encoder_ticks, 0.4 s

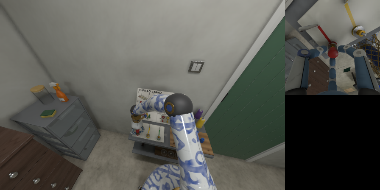R joints -26 43 26 101 -26 42 -146, 393 337 60, -1 0 -100, -85 -52 1, 34, tips 0 -25 146, 21 12 147, -22 13 146. Torso joints 550. Base. Camera 21 177 784, 73 23 -65, 30 -95 0
1754,2543,2345,3199,1747,2528,392,34,0,-25,146,21,12,147,-22,13,146,550,0,0,2048

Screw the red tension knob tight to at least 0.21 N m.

1745,2541,2332,3198,1760,2524,438,23,0,-19,146,17,10,147,-16,10,146,550,0,0,2048
